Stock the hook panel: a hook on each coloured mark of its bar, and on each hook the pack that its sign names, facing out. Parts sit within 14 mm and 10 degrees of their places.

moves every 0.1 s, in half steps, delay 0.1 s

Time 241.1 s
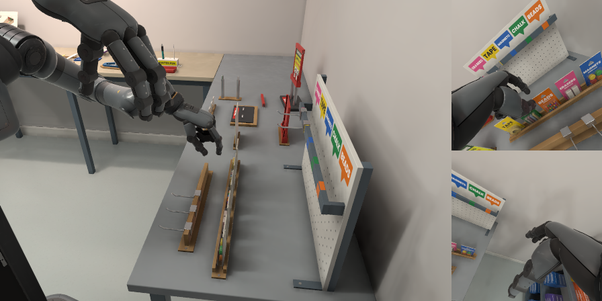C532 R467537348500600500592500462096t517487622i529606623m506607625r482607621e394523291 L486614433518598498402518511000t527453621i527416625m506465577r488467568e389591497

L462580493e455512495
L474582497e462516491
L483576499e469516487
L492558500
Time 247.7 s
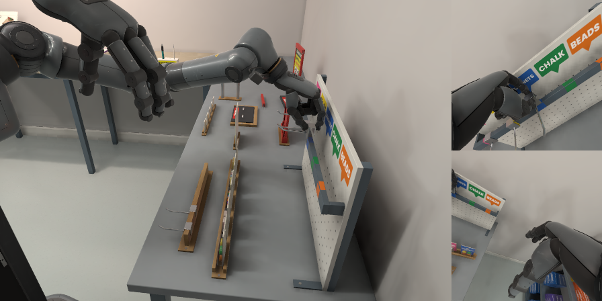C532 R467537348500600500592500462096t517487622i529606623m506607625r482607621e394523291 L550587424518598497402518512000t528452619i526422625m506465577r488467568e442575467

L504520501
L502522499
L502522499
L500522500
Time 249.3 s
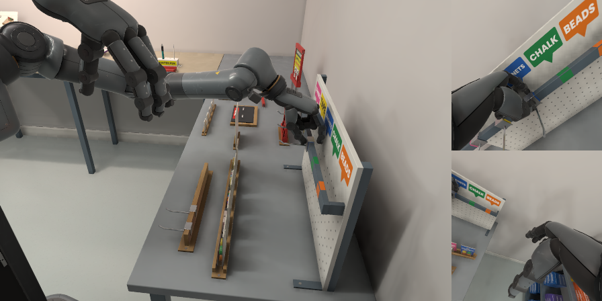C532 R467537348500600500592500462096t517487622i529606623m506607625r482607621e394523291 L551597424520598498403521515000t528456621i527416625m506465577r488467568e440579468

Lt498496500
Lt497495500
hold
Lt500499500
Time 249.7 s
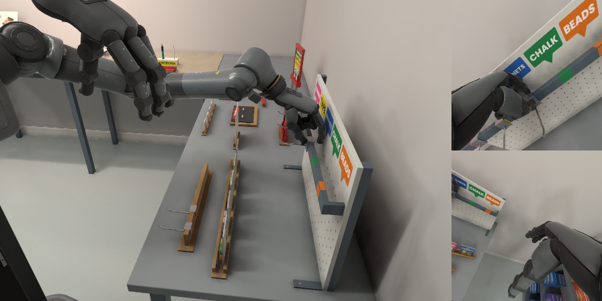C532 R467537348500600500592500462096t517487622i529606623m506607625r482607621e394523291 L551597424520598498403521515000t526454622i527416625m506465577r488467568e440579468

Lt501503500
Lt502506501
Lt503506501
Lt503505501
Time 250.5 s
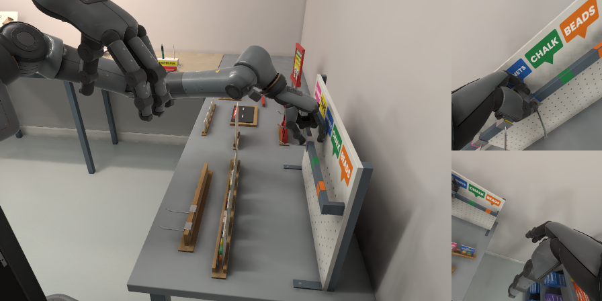C532 R467537348500600500592500462096t517487622i529606623m506607625r482607621e394523291 L551595424520598498403520515002t529459622i527416625m506465577r488467568e440578468

L465470500501500502500t499497500e489492526
L444478500501498504500i500500499
L427486499
L411494498499496502500
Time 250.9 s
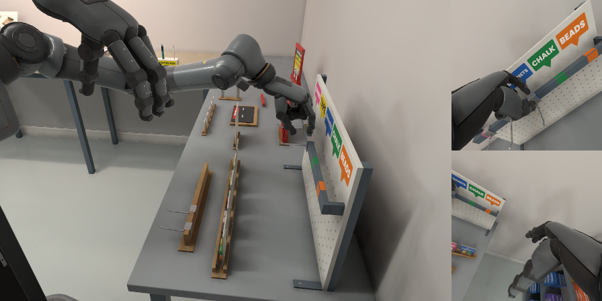C532 R467537348500600500592500462096t517487622i529606623m506607625r482607621e394523291 L542590424519598498403519514000t527455622i527416625m506465577r488467568e437577473

L402500494499496504500i500499500
L402514492
L405528489501498504500
L408540486
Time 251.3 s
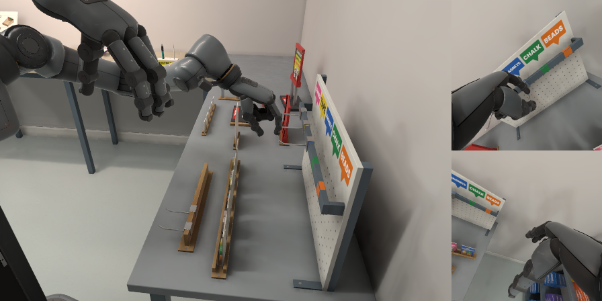C532 R467537348500600500592500462096t517487622i529606623m506607625r482607621e394523291 L521592423518598498402518512000t527455622i527415625m506465577r488467568e427582482

L412548485
L414554484e443524526
L414554484e443520526
L414552484
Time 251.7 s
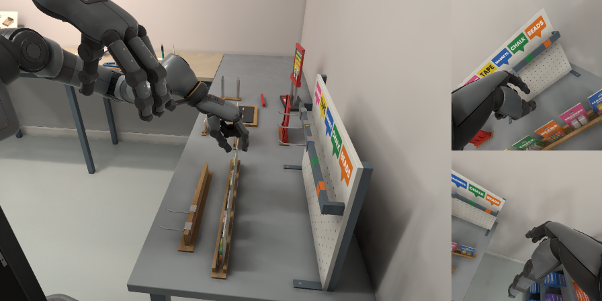C532 R467537348500600500592500462096t517487622i529606623m506607625r482607621e394523291 L502602419517598498402517512000t527455622i527415625m506465577r488467568e415588488

L418552485
L425560487
L434568489
L448574493
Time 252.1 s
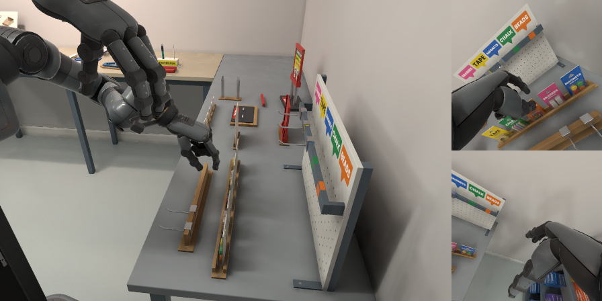C532 R467537348500600500592500462096t517487622i529606623m506607625r482607621e394523291 L484615416517599498402517512000t527455622i527415625m506465577r488467568e402592492

L461578495500500500500
L475578499e465512500
L485574500e475508499
L492558500
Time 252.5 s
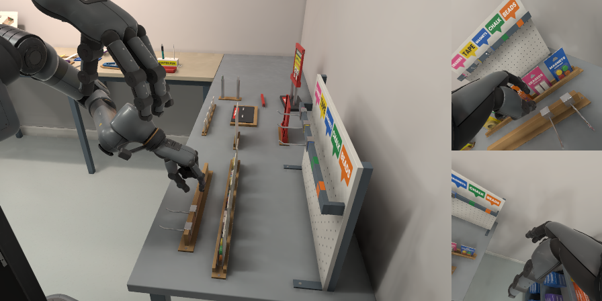C532 R467537348500600500592500462096t517487622i529606623m506607625r482607621e394523291 L476632415517599498402517512000t527455622i527415625m506465577r488467568e392596492

L494538502
L498518501
hold
hold
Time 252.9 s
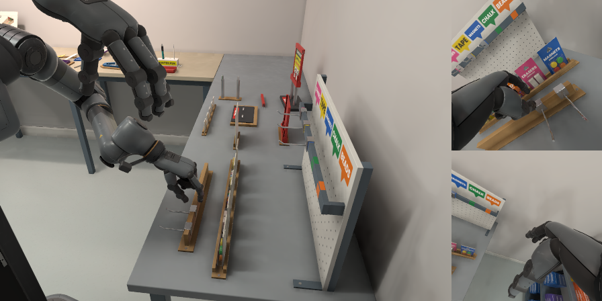C532 R467537348500600500592500462096t517487622i529606623m506607625r482607621e394523291 L475639415517599498402517512000t527455622i527415625m506465577r488467568e388597492

hold
hold
hold
L500498500
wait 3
L500508500500498500500
L500518500
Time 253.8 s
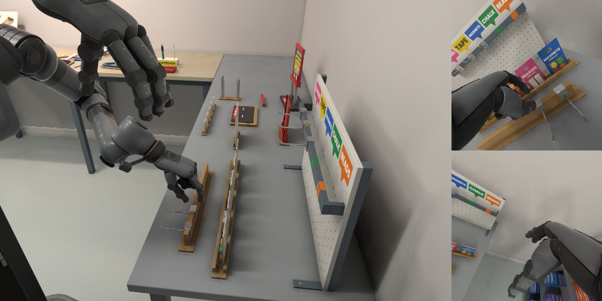C532 R467537348500600500592500462096t517487622i529606623m506607625r482607621e394523291 L475639415517599498402517512000t527455622i527415625m506465577r488467568e389597492

L498530501
L498536501
L501532502
L500522500
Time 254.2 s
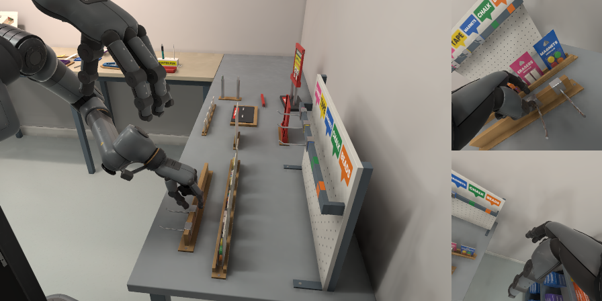C532 R467537348500600500592500462096t517487622i529606623m506607625r482607621e394523291 L475645415517599498402517511000t527455622i527415625m506465577r488467568e387599490

hold
L500504500
hold
hold
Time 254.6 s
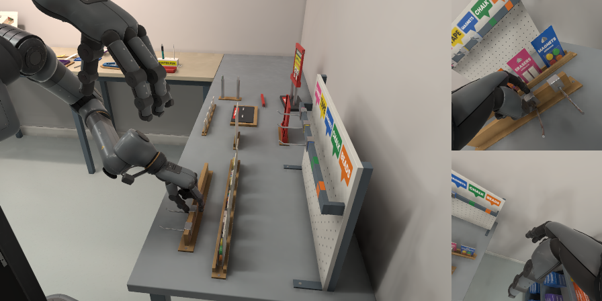C532 R467537348500600500592500462096t517487622i529606623m506607625r482607621e394523291 L475648415517599498402517511000t527455622i527415625m506465577r488467568e386600490

Lt501496498i499505500
hold
hold
Li500504500
hold
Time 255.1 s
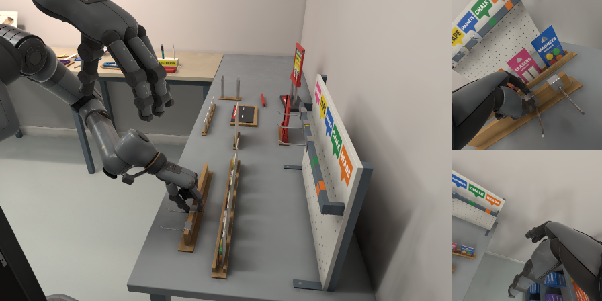C532 R467537348500600500592500462096t517487622i529606623m506607625r482607621e394523291 L475647415517599498402517511000t528452620i527420625m506465577r488467568e386600490

Lt500498499
Lt500497499i500503501
Lt499496498
hold
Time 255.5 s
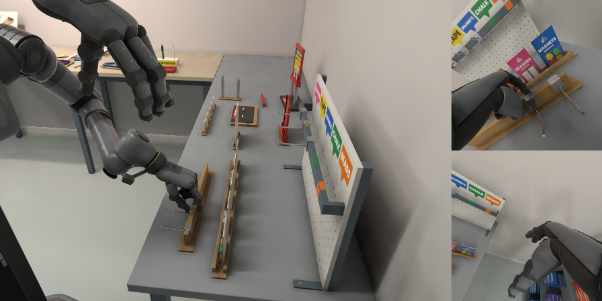C532 R467537348500600500592500462096t517487622i529606623m506607625r482607621e394523291 L475647415517599498402517511000t528452620i526421625m506465577r488467568e386600490

hold
L498484501
L500466500e509490508
L502446499e516486512
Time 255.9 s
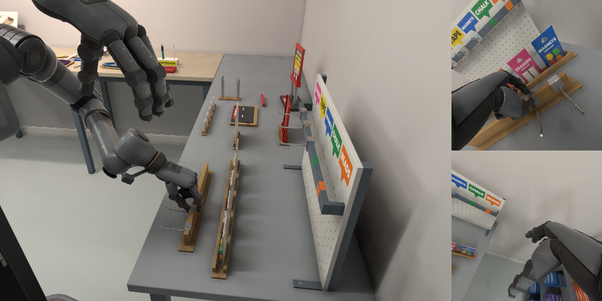C532 R467537348500600500592500462096t517487622i529606623m506607625r482607621e394523291 L475646415517599498402517511000t527451619i526421626m506465577r488467568e386600490

L506426498e522484510
L511410497e531484507
L521400494e544484501
L531400493e556486493
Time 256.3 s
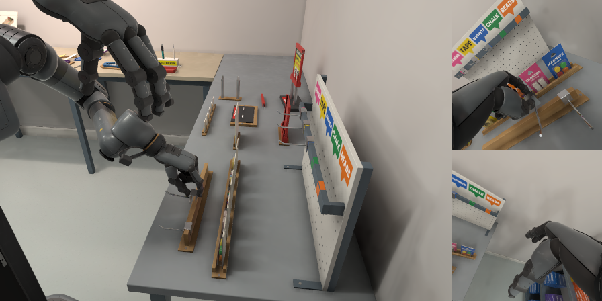C532 R467537348500600500592500462096t517487622i529606623m506607625r482607621e394523291 L477631415517599498402517511000t527451619i526421626m506465577r488467568e391596492

L543404491e567488486
L559414486e577488477
L574426482e582486467
L584438481e580484461
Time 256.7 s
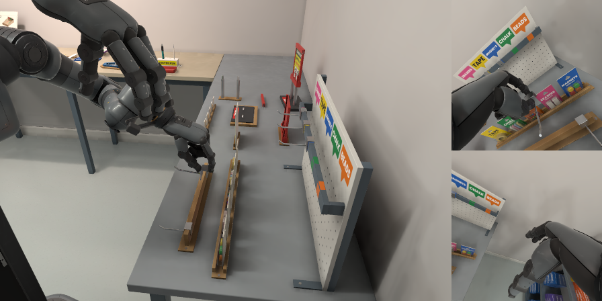C532 R467537348500600500592500462096t517487622i529606623m506607625r482607621e394523291 L486610413517599498402517511000t527451619i526421626m506465577r488467568e406593489

L590446481e577480458
L594450480498500501500e573476457
L594452478
L592452478
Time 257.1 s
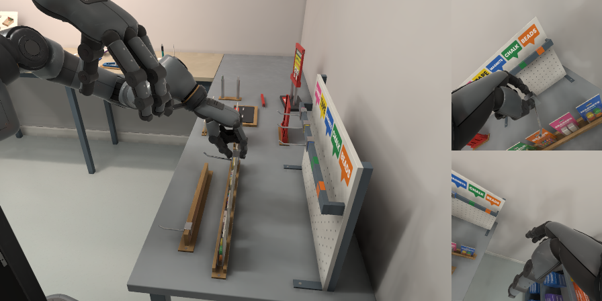C532 R467537348500600500592500462096t517487622i529606623m506607625r482607621e394523291 L506598409516599498402516511000t527451619i526421626m506465577r488467568e423589480

L592454480
L594462480498500499500
L593474482
L590486485
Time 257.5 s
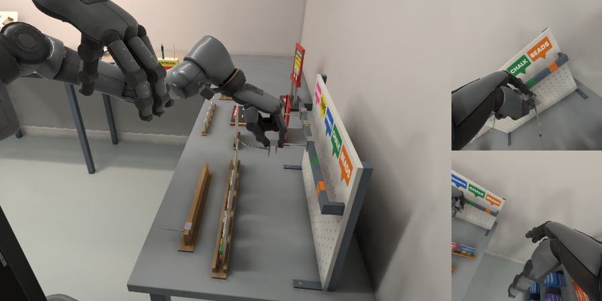C532 R467537348500600500592500462096t517487622i529606623m506607625r482607621e394523291 L527588404515599498402516511000t527451619i526421626m506465577r488467568e437582468

L582498488
L564504491
L543506495
L520504498
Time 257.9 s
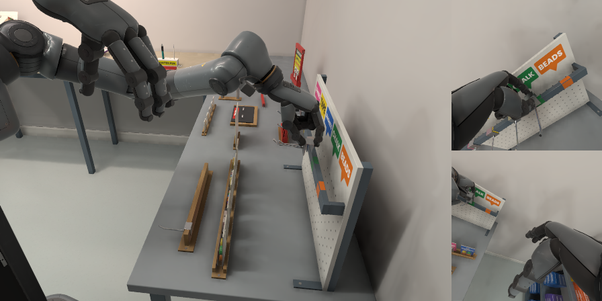C532 R467537348500600500592500462096t517487622i529606623m506607625r482607621e394523291 L544586402515599497402515511000t527451619i526421626m506465577r488467568e445575457

hold
hold
hold
hold
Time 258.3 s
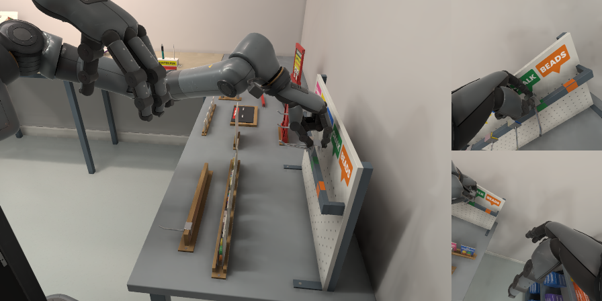C532 R467537348500600500592500462096t517487622i529606623m506607625r482607621e394523291 L547586402516599497402516511000t527451619i526421626m506465577r488467568e446575455

hold
hold
L498502501
hold
hold
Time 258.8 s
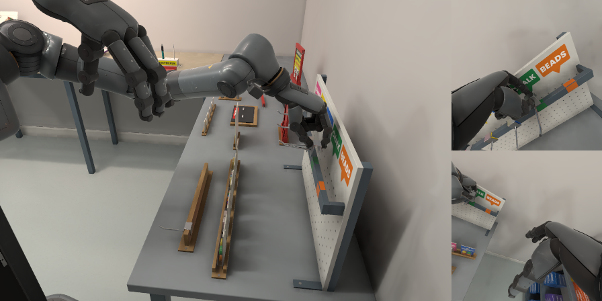C532 R467537348500600500592500462096t517487622i529606623m506607625r482607621e394523291 L547586402516599497402516511000t527451619i526421626m506465577r488467568e446575456

hold
L501504498499500496500
L503508497500500492500
L503512497499498490500
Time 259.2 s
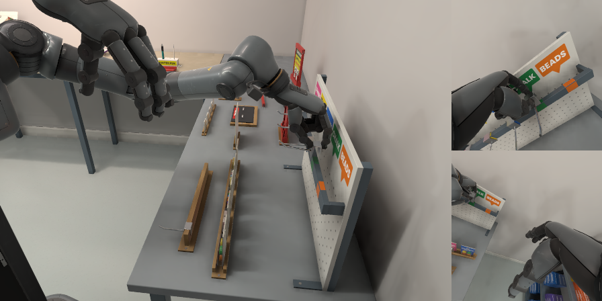C532 R467537348500600500592500462096t517487622i529606623m506607625r482607621e394523291 L547587402518598497402518510000t527451619i526421626m506465577r488467568e446575456

L503514497499498490500
L502520499
L502522499
L502524499
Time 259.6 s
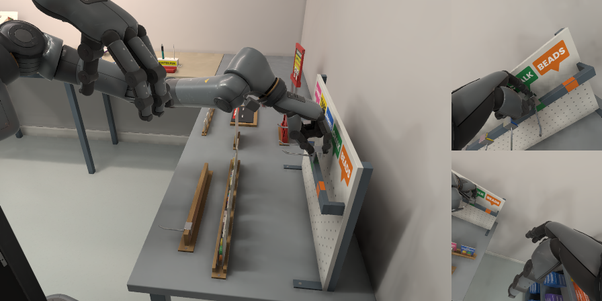C532 R467537348500600500592500462096t517487622i529606623m506607625r482607621e394523291 L548591401524597497403524510000t527451619i526421626m506465577r488467568e444578457

L500526500
L500524500
L500520500
L500512500
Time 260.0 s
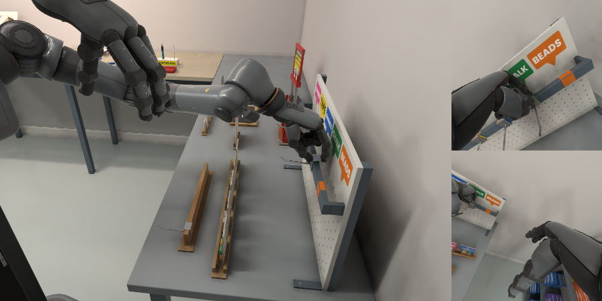C532 R467537348500600500592500462096t517487622i529606623m506607625r482607621e394523291 L548596401523597497403524510000t527451619i526421626m506465577r488467568e443580456

hold
hold
hold
Lt501510504i501494500
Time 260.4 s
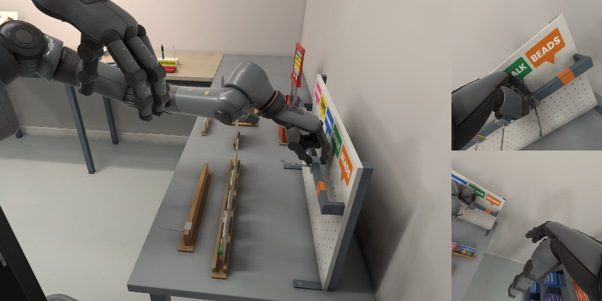C532 R467537348500600500592500462096t517487622i529606623m506607625r482607621e394523291 L548597401524597497403524510000t527451619i526421626m506465577r488467568e443581457

Lt501514505
Lt501514505i501494500
Lt500508502i500498500
Lt499503501i500501500
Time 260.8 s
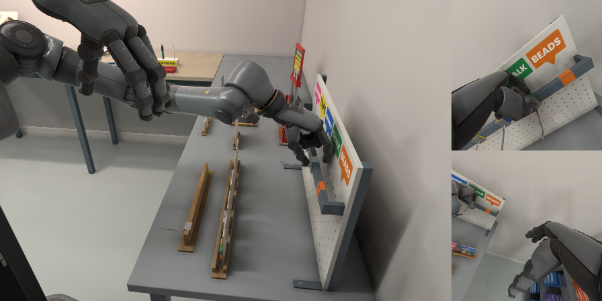C532 R467537348500600500592500462096t517487622i529606623m506607625r482607621e394523291 L548596401524597497403524510003t528460623i527415626m506465577r488467568e443581457

Lt498500500i500502500
Lt498498499
Lt497497499
Lt498496499
Lt499495498
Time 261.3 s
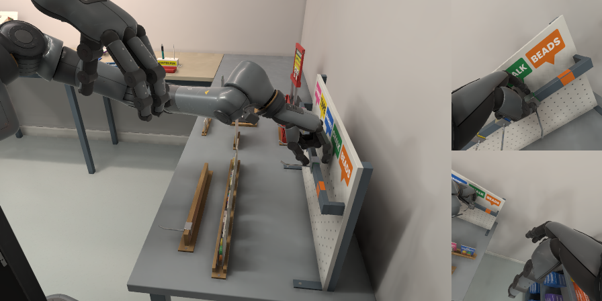C532 R467537348500600500592500462096t517487622i529606623m506607625r482607621e394523291 L548597401524597497403524510001t526458622i527417626m506465577r488467568e443581457

Lt501496499
Lt503498499
Lt502501500
L500498500t501502501
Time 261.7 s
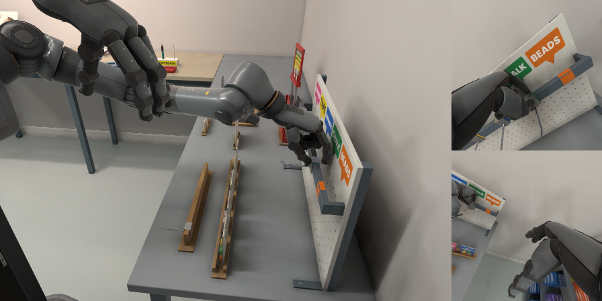C532 R467537348500600500592500462096t517487622i529606623m506607625r482607621e394523291 L548597401523597497403524510000t526454621i527417626m506465577r488467568e443581457

Li500499499
L500496500i500498499
Li500499499
hold
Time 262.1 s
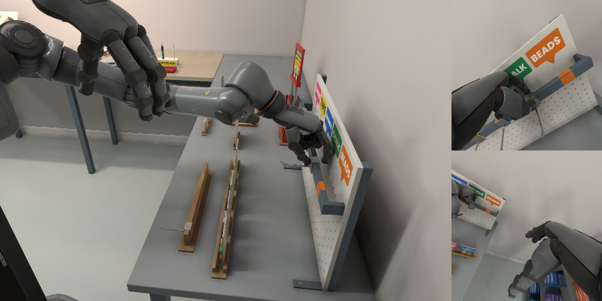C532 R467537348500600500592500462096t517487622i529606623m506607625r482607621e394523291 L548597401523597497403524510000t527455622i527416625m506465577r488467568e443581456

hold
L498486501
L496474501e505488509
L484468501
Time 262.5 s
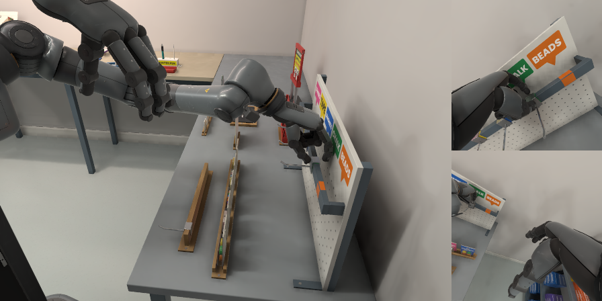C532 R467537348500600500592500462096t517487622i529606623m506607625r482607621e394523291 L548595401523597497403524510000t527456622i527416625m506465577r488467568e443580457

L467472502501500502500
L444480502501500504500
L428488503502500506500
L413494503502502506500
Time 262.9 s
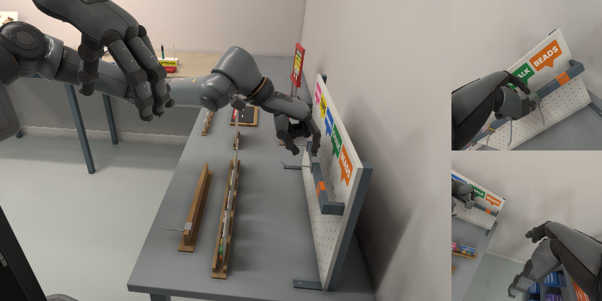C532 R467537348500600500592500462096t517487622i529606623m506607625r482607621e394523291 L539590401522598497403522510000t527456622i527416625m506465577r488467568e442580461

L404502502502502506500
L404514500502502506500
L405528498e461524537
L409542496501500504500e456526534
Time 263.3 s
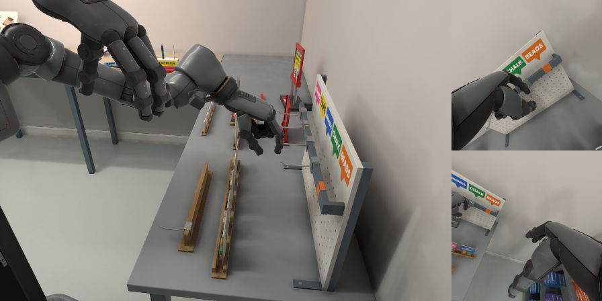C532 R467537348500600500592500462096t517487622i529606623m506607625r482607621e394523291 L518591401519598498402519511000t527456622i527416625m506465577r488467568e435585469

L413550495e454530529
L414552493e451530525
L414554493e451528525
L417554494
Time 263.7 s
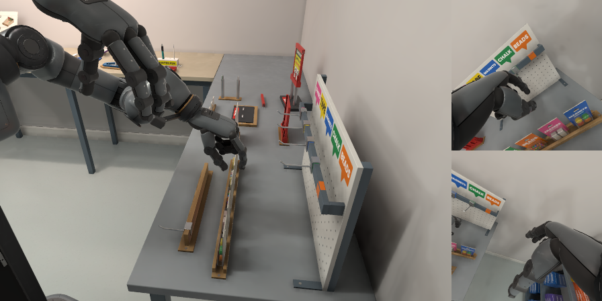C532 R467537348500600500592500462096t517487622i529606623m506607625r482607621e394523291 L499602400518598498402518511000t527456622i527416625m506465577r488467568e424591476

L419556495
L425560496
L436568496
L451574496
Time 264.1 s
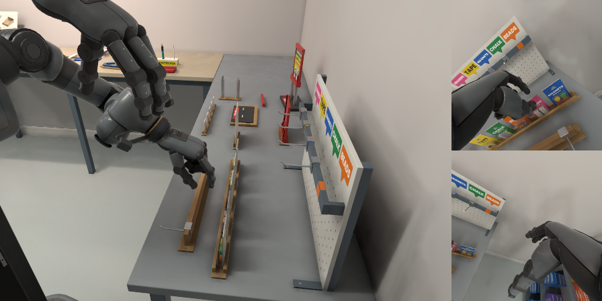C532 R467537348500600500592500462096t517487622i529606623m506607625r482607621e394523291 L482615399518598498402518511000t527456622i527416625m506465577r488467568e413597481

L462578499e460510512
L475578501500498500500e467508510
L485574500e474508504
L492556500
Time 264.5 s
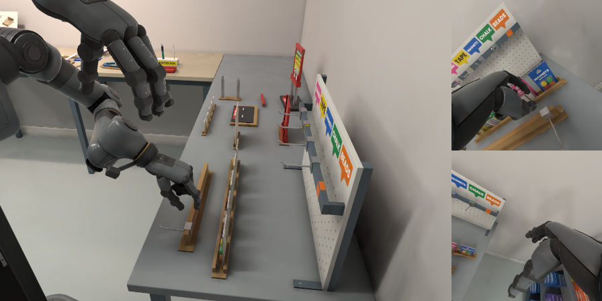C532 R467537348500600500592500462096t517487622i529606623m506607625r482607621e394523291 L474632399518598498402518511000t527456622i527416625m506465577r488467568e404600484

L496536501
L498518501
hold
L500500500
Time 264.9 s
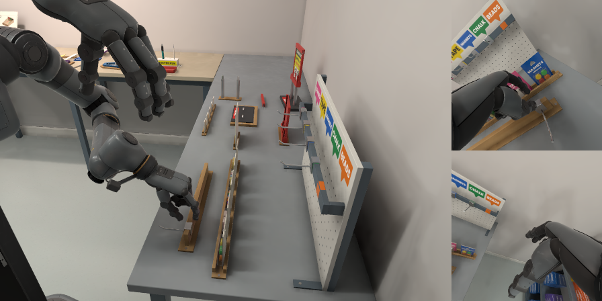C532 R467537348500600500592500462096t517487622i529606623m506607625r482607621e394523291 L473639399518598498402518511000t527456622i527416625m506465577r488467568e401601484

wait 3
L500506500
L500516500
L501528502
L501532502501502502500
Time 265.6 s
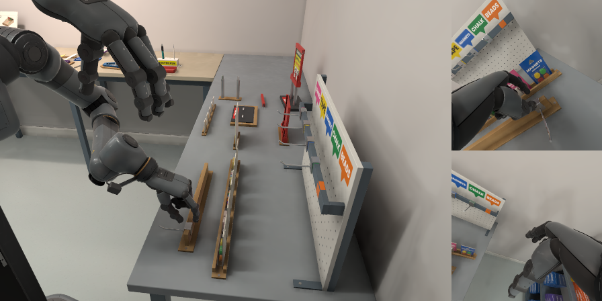C532 R467537348500600500592500462096t517487622i529606623m506607625r482607621e394523291 L474641399518598498402518511000t527456622i527416625m506465577r488467568e400601483

L498528501
L498522501
hold
hold
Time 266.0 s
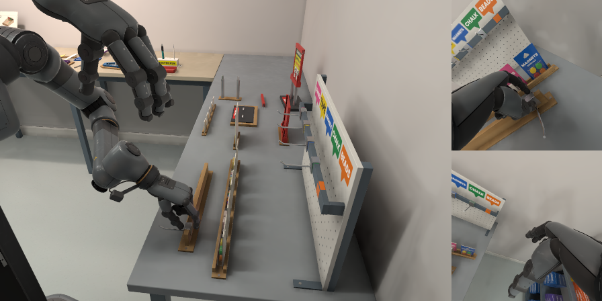C532 R467537348500600500592500462096t517487622i529606623m506607625r482607621e394523291 L473647399517599498402517512000t527456622i527416625m506465577r488467568e399602483

L500500500
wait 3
Lt501496498i500505500
hold
hold
Li500504500
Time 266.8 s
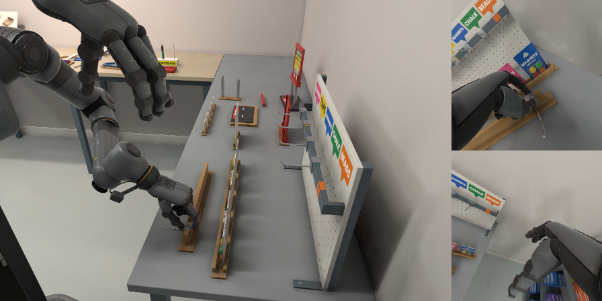C532 R467537348500600500592500462096t517487622i529606623m506607625r482607621e394523291 L473647399517599498402517512000t528453621i527419625m506465577r488467568e399602483

hold
Lt499498500
Lt499497499i500503501
Lt499496498
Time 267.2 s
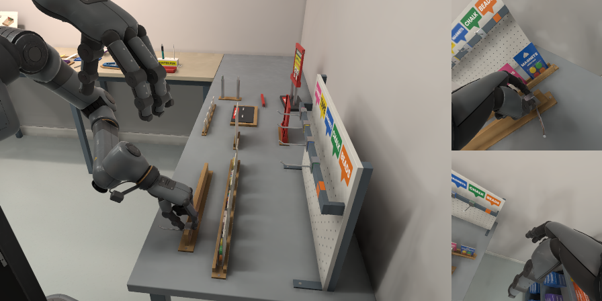C532 R467537348500600500592500462096t517487622i529606623m506607625r482607621e394523291 L473647399517599498402517512000t528452620i526422625m506465577r488467568e399602483

hold
hold
Lt501498499
hold
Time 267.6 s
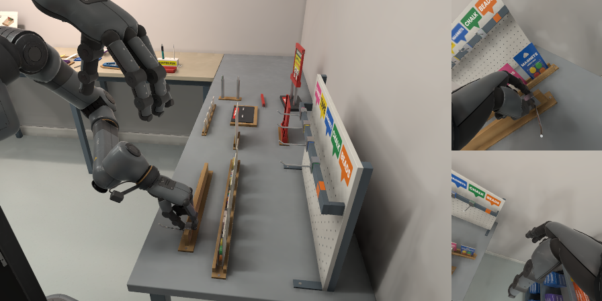C532 R467537348500600500592500462096t517487622i529606623m506607625r482607621e394523291 L473647399517599498402517512000t527451620i526421626m506465577r488467568e399602483

hold
L500502500
hold
hold
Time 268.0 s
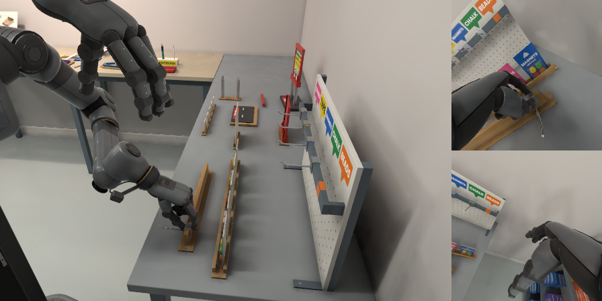C532 R467537348500600500592500462096t517487622i529606623m506607625r482607621e394523291 L474647399517599498402517512000t527451620i526422626m506465577r488467568e399602483

hold
L498484501
L499466498
L502444499e516490505
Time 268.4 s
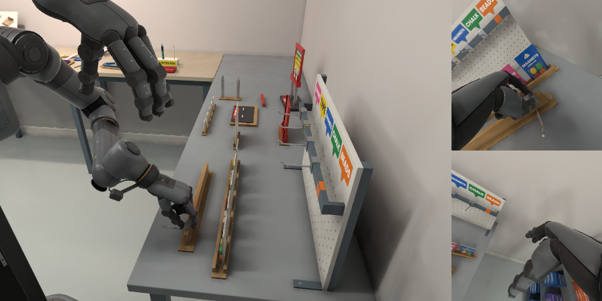C532 R467537348500600500592500462096t517487622i529606623m506607625r482607621e394523291 L473645399517599498402517512000t528451620i526422626m506465577r488467568e399602483

L506426498e525486505
L513410496e533486498
L520400492e543488489
L532398488e554490479
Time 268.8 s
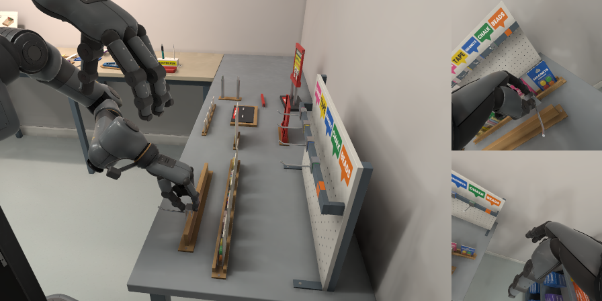C532 R467537348500600500592500462096t517487622i529606623m506607625r482607621e394523291 L476628398517599498402517512000t528451620i526422626m506465577r488467568e404600484

L543404485e562488471
L559416480
L574428475
L583438471498500501500
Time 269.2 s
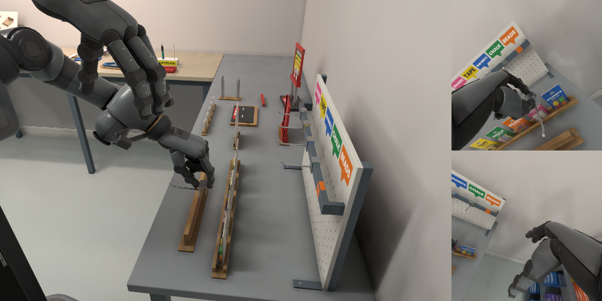C532 R467537348500600500592500462096t517487622i529606623m506607625r482607621e394523291 L487608395517599498402517511000t528451620i526422626m506465577r488467568e417597477

L589446469
L591450468
L591452468
L591452468498500499500e556458450
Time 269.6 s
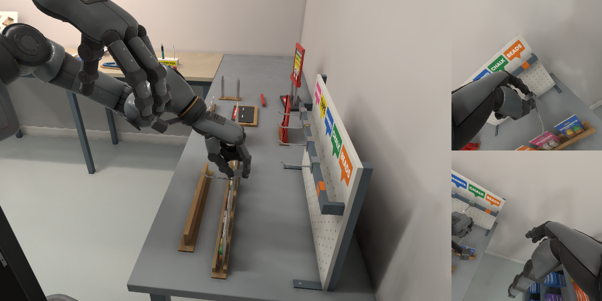C532 R467537348500600500592500462096t517487622i529606623m506607625r482607621e394523291 L506596388516599498402516511000t528451620i526422626m506465577r488467568e432592465

L591454468
L592462472
L593472476
L590486481
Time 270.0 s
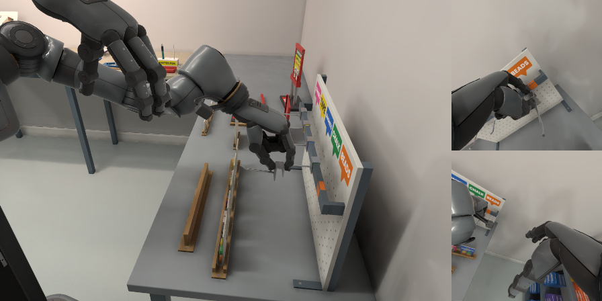C532 R467537348500600500592500462096t517487622i529606623m506607625r482607621e394523291 L527587381516599497402516511000t528451620i526422626m506465577r488467568e443582453

L584496487499500498500
L564504491
L543504495
L521504500499500498500
